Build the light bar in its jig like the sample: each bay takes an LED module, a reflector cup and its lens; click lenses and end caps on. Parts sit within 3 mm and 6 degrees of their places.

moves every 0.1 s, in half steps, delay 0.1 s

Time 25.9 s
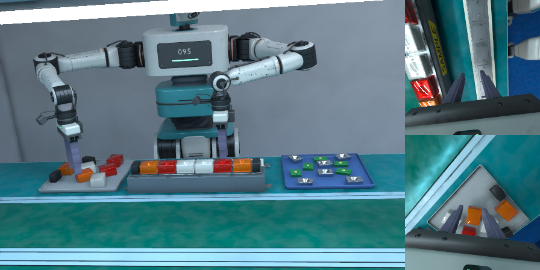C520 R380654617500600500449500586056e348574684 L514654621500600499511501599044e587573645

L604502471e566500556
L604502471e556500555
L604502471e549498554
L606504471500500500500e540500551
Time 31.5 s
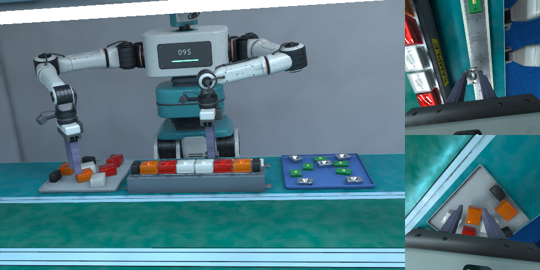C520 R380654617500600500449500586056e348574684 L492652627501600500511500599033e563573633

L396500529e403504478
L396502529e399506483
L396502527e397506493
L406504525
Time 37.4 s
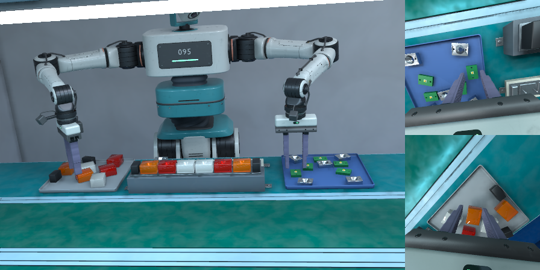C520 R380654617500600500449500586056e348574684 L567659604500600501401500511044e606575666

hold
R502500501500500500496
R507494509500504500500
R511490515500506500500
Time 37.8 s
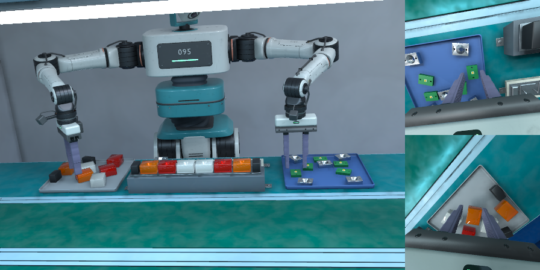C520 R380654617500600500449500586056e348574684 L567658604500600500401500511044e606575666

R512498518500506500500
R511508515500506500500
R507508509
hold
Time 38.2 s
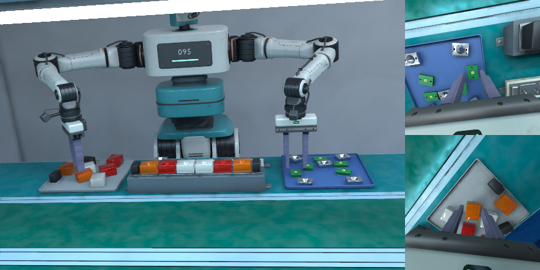C520 R383654621500600500454500589052e347574686 L567658604500600500401500511044e606575666

hold
hold
R500510500 L501510498
R500520500500498500500 L499518497
R498528499 L499524497
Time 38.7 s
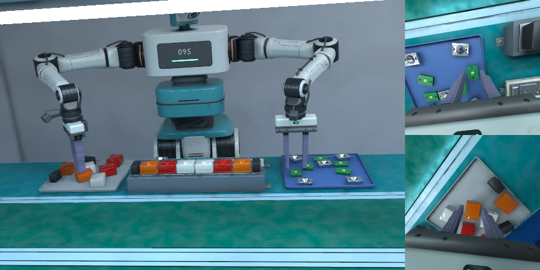C520 R383656621500600500454500589052e347575686 L567660604500600500401500511044e606575666

R498530499 L500526500
R500522500 L502520501
R500510500 L500508500
R500502500 L500502500
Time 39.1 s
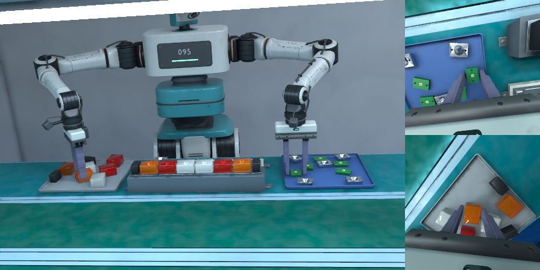C520 R383661621500600500453500588052e347576685 L567664604500600500401500511044e605577665

hold
R500500500500500500460 L500500500500500500460
R500500500500500500460 L500500500500500500460
R500500500500500500460 L500500500500500500460
L500500500500500500466
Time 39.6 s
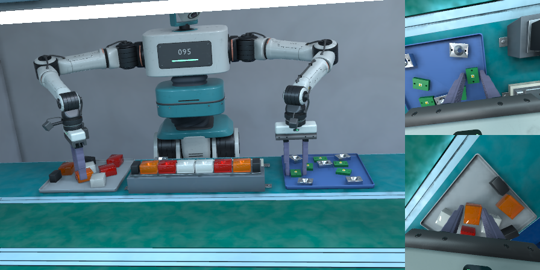C520 R383661621500600500453500588052e347576685 L567665604500600500401500511033e605577665

R500500500500500500460
R500500500500500500490
R500500500500500500490
R500500500500500500490
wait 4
L500478500
L495460502500502500500
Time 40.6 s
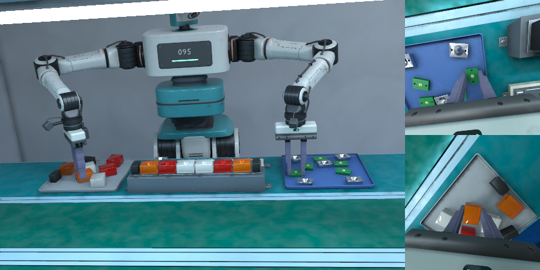C520 R383661621500600500453500588045e347576685 L567664604501600500401500511033e606576665

L470460516500516500500
L442472531500532500500
L421480537500540500500
L408486543502542501500e483490472
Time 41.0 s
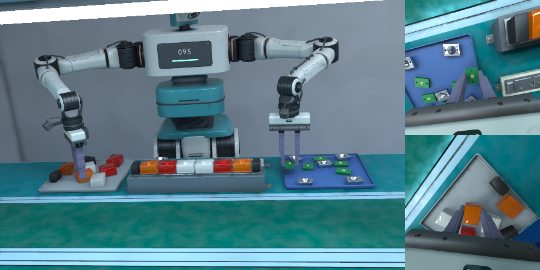C520 R383661621500600500453500588045e347576685 L558656609501600499404501527033e605575665

L401488542502542501500e474492462
L399490542502542501500e466496456
L400492540502542501500e461494452
L398494539500542500500
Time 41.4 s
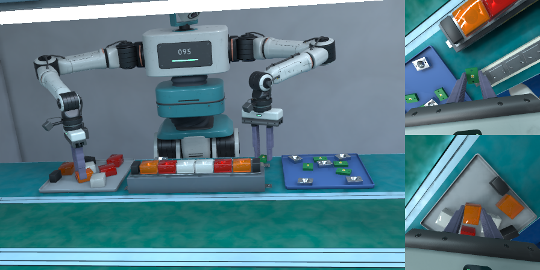C520 R383661621500600500453500588045e347576685 L536654618501600500418501557033e598573655

L397496536499542502500
L398496535501542503500
L397496532502542501500
L395496531500542500500e415496444
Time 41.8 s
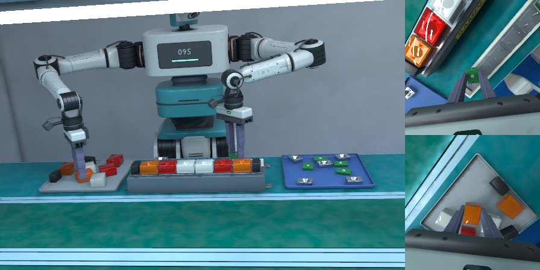C520 R383661621500600500453500588045e347576685 L516653625501600500437501578033e587573645

L394498529499542502500e408498450
L395500527499542502500e405502458
L395500525501542503500e402504465
L397500521501542503500e401504473
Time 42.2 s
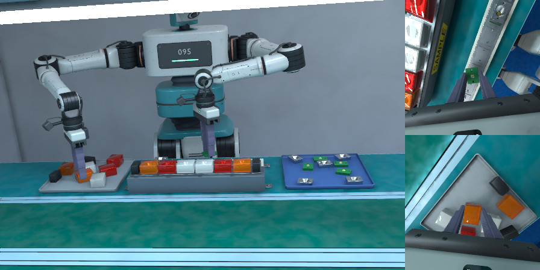C520 R383661621500600500453500588045e347576685 L493653632501600500466501594033e566573634

L406504519499542502500e409504481
L419508513499540502500
L439512508499534502500
L457512504499526502500
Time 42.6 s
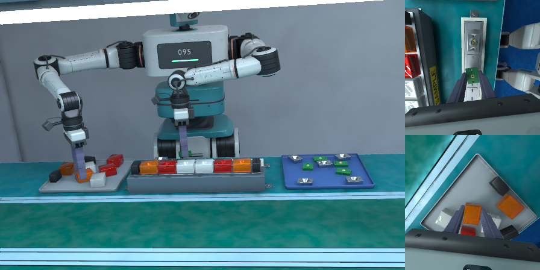C520 R383661621500600500453500588045e347576685 L470654637501600500501500600033e542575629

L480508503499516502500
L494502500
L500500500500500500500
hold
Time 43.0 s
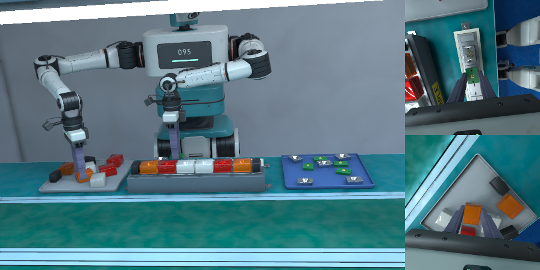C520 R383661621500600500453500588045e347576685 L466655637500600500511500599033e540576629

hold
L500504500
L500508500
L500510500
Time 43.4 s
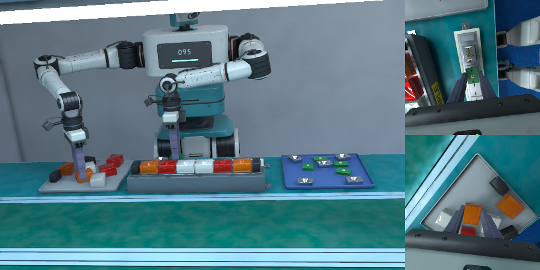C520 R383661621500600500453500588045e347576685 L466656637500600500511500599033e540576629

L500510500
L500510500
L500508500
L501508498
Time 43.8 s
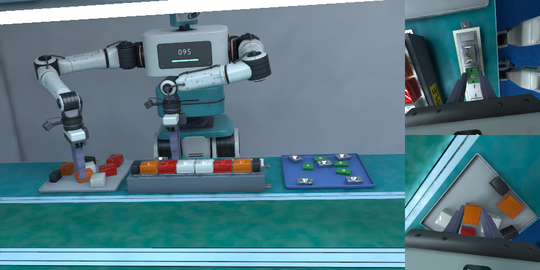C520 R383661621500600500453500588045e347576685 L466658637500600500511500599033e540577629

L501510498
L500510500
L500510500
L500510500
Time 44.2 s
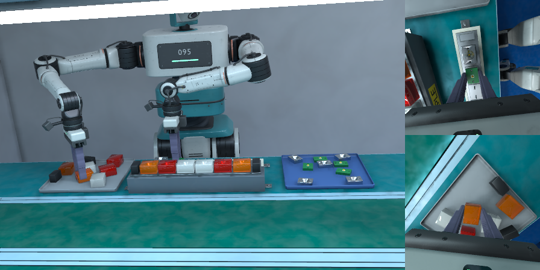C520 R383661621500600500453500588045e347576685 L466660637500600500511500599033e539579629

L500508500
L500506500
L500504500500500500510
L500502500500500500508
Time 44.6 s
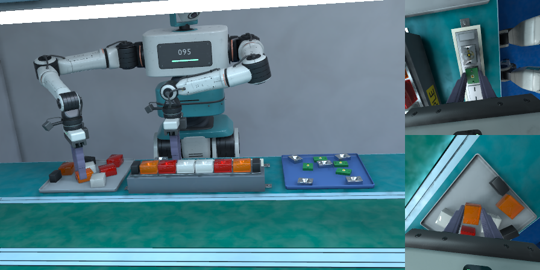C520 R383661621500600500453500588045e347576685 L466662637500600500511500599033e539579630

hold
hold
hold
hold
hold
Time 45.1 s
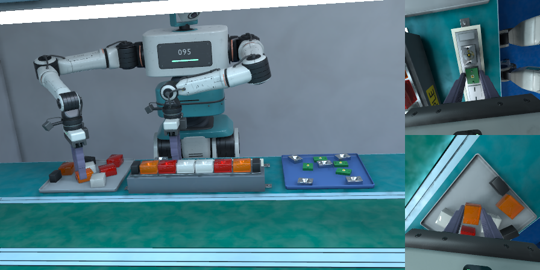C520 R383661621500600500453500588045e347576685 L466662637500600500511500599041e539580630

hold
R500482500 L500478500
R502462501 L504460500500502500500
R515452506500504500500 L530460499500512500500
R532454511500510500500 L561472499500520500500
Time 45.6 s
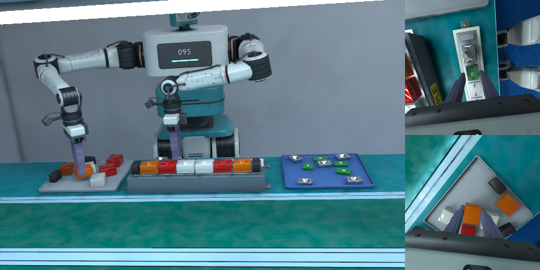C520 R383656621500600500454500589045e347575686 L467656637500600500513500599041e540577629

R559464515500516500500 L588484496500526500500e585480508
R582478522503520499500 L603492496500530500503e598480520
R589486525503522499500 L608496498501530498500
R592490524500522500500e521492459 L608498498501530498500
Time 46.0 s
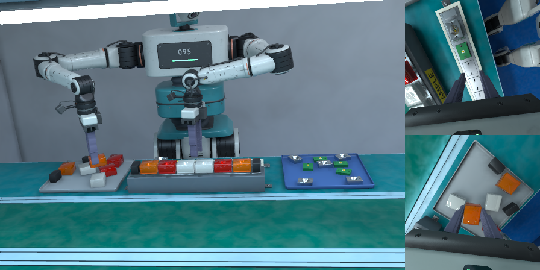C520 R398649625500600500466500594045e348573683 L487653636499600499533501594041e559573632

R591494526500520500500e526490452 L609500496501530498500
R593496526501520498500 L609500496501530498500
R593496526501522498500 L607502496501530498500
R591498526501522498500 L607502496501530498500
